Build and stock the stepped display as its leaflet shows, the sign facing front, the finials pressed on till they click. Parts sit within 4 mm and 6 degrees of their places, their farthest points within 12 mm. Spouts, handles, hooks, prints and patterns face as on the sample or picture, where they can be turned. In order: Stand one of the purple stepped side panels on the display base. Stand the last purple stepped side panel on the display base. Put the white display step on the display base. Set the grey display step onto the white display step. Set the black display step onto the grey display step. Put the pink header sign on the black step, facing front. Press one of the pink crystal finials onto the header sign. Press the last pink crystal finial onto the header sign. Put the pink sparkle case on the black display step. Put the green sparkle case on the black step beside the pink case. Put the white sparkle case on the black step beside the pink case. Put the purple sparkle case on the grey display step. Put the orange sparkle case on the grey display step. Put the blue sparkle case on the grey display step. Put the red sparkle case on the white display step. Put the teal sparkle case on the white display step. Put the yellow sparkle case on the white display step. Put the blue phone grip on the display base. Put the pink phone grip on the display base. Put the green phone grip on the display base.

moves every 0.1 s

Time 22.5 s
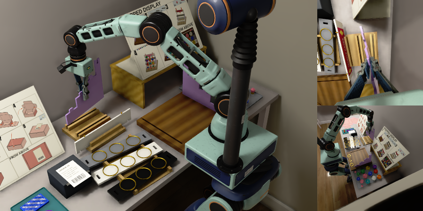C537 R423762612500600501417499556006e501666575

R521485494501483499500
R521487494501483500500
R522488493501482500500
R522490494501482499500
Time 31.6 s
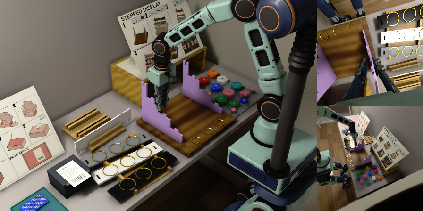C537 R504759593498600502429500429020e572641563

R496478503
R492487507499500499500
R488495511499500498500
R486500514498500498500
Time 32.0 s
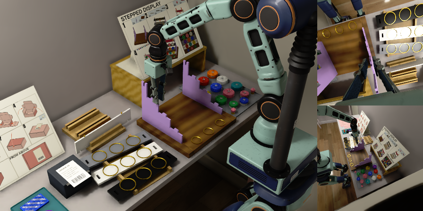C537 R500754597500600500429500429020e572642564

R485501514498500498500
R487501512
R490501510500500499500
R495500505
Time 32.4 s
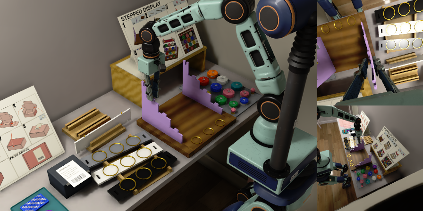C537 R495754602502600498429500429020e566646569

hold
R499500500
R499500500500500500480
hold
hold
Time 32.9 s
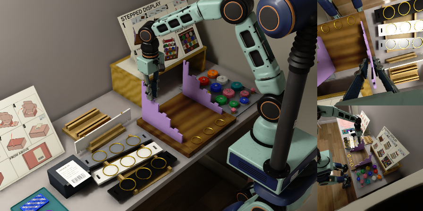C537 R495754602502600498429500429014e565646569

hold
hold
hold
hold
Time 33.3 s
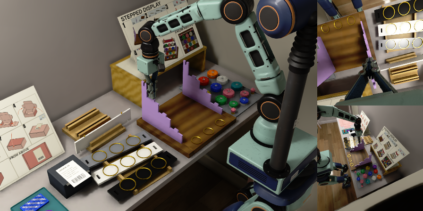C537 R495754602502600498429500429000e565646569

hold
R500501500
R500503500
R500505500
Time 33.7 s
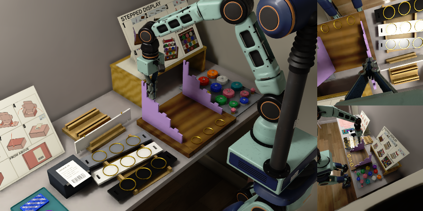C537 R495755602502600498429500429000e565646569

R500506501
R500508501
R500510501
R500512501
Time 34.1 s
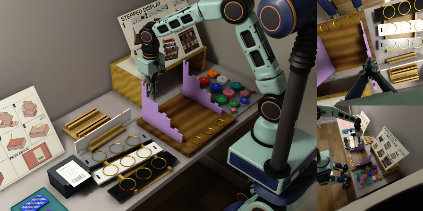C537 R495755602501600499429500429000e565646569

R499515501
R499517501
R499519502
R500521502
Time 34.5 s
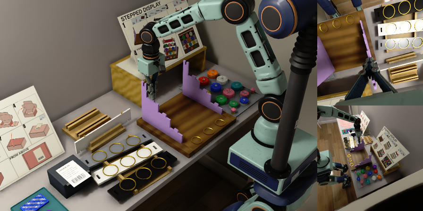C537 R495755601501600499429500429000e565646569

R498502502500500500500
R499502502499500499500
R500500500
hold
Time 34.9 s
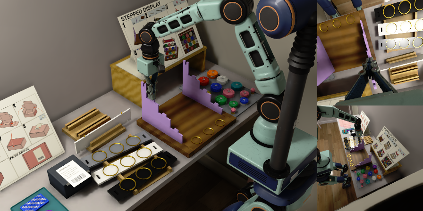C537 R494756602501600499429500429000e565647570

hold
hold
R501504500
R502509500
R502513500499500499500
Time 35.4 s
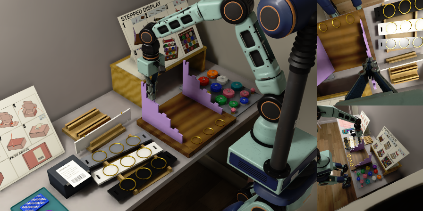C537 R494756602500600499429500429000e565646570

R502517499
R503518497
R505518496
R505516496
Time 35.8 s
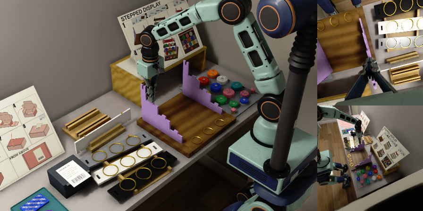C537 R494759603500600499429499429000e564647571

hold
R504513496499500498500
hold
hold
hold
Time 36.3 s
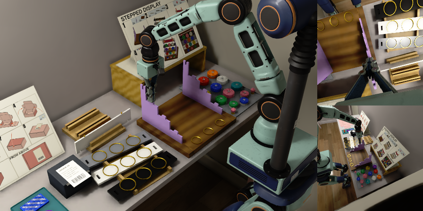C537 R494759603500600499429500429000e563648571

R504505497
R504496497499500498540
R504487496499499498540
R500481496500498500540
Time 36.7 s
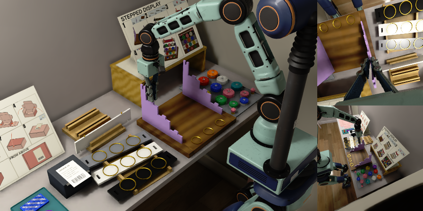C537 R495757602502600498430500429008e565647570

R497486494500495500540
R495493489500492500540
R493499484500488500535
R492502480500485500500
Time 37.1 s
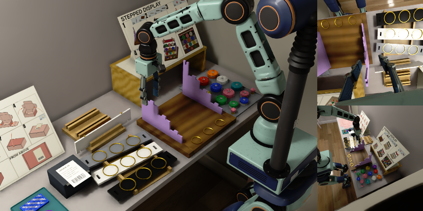C537 R492753596502600499441500419070e565646568

R491504478500484500500
R490506477500483500500
R490507476499482500500
R490508476499482500500
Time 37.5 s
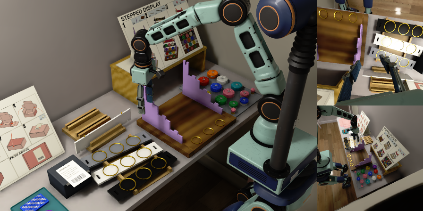C537 R488755586502600499464500407070e563646567

R490508477500483501500
R490509476500482501500
R491511475500482500500
R491513477500483500500
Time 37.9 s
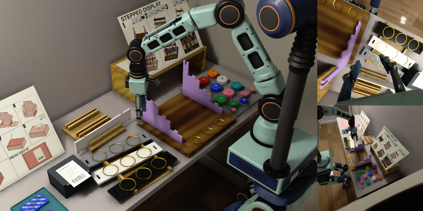C537 R483760575502600500491500400070e559648565

R490514476500483501500
R491514477500483501500
R491516476499482500500
R490518476499482500500
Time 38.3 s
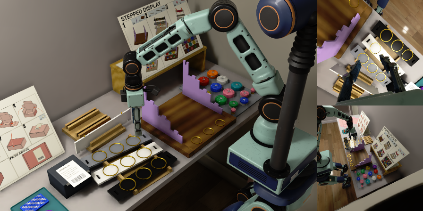C537 R479766565502600500518499402070e554651565

R490520477500482500500
R490521476500482501500
R490523476500483501500
R491523477499483501500
